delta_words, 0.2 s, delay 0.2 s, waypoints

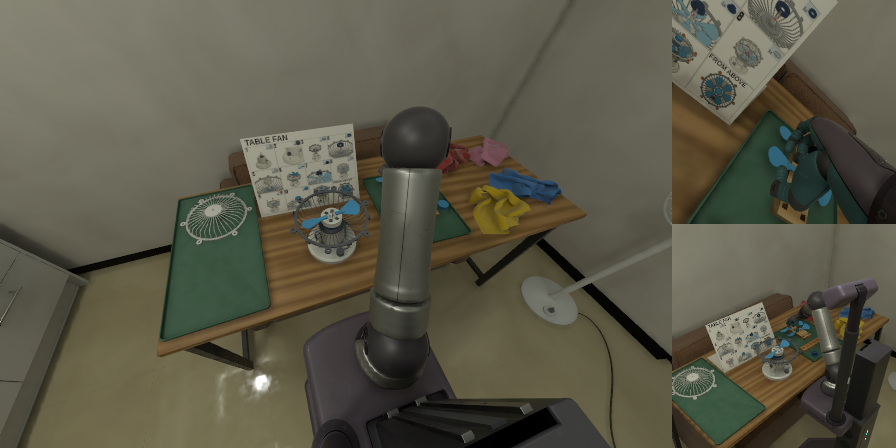R 209 603 668, 5 100 3, -30 -1 95, 10, tips 18 30 106, 18 65 108, 6 43 74, -10 40 66, -21 39 60. Base. Camera 707, 0 79 61, 100 0 0

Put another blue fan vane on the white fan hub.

R right 41 down 31 away 40 tipaway 2 cw 2 tipleft 3 open 1t500499500i500500500m500500500r500500499l499500499 B500499500
